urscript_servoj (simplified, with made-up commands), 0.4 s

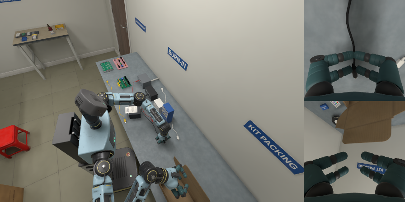R joints 72 92 -39 134 66 -86 -42, 464 -388 393, 77 -28 -58, 24 96 -14, 25, tips 19 -20 109, 19 20 109, -19 20 109, -19 -20 109. L joints 77 8 -95 73 79 -80 -98, 484 -19 31, 0 0 -100, 96 26 1, 0, tips 19 5 108, 19 -7 108, -19 -11 108, -19 10 108. Torso joints 685. Base. Camera 268 -447 1146, 16 61 -78, 97 -23 2
right: servoj([1.2555, 1.6016, -0.6745, 2.3333, 1.1468, -1.5000, -0.7274])
right: rq_move(199)
right: set_thumb([0.019, -0.020, 0.109])
right: set_index([0.019, 0.020, 0.109])
right: set_middle([-0.019, 0.020, 0.109])
right: set_ring([-0.019, -0.020, 0.109])
left: servoj([1.3512, 0.1367, -1.6622, 1.2790, 1.3875, -1.3921, -1.7058])
left: rq_move(255)
left: set_thumb([0.019, 0.005, 0.108])
left: set_index([0.019, -0.007, 0.108])
left: set_middle([-0.019, -0.011, 0.108])
left: set_ring([-0.019, 0.010, 0.108])
set_torso([0.685])
set_base([0.000, 0.000, 0.0000])

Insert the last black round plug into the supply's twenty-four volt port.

right: rq_move(198)
right: set_thumb([0.019, -0.020, 0.108])
right: set_ring([-0.019, -0.021, 0.109])
left: servoj([1.3701, 0.1415, -1.6455, 1.2943, 1.4009, -1.4191, -1.7012])
left: set_thumb([0.019, -0.001, 0.104])
left: set_index([0.019, 0.002, 0.101])
left: set_middle([-0.019, -0.002, 0.102])
left: set_ring([-0.019, 0.002, 0.102])
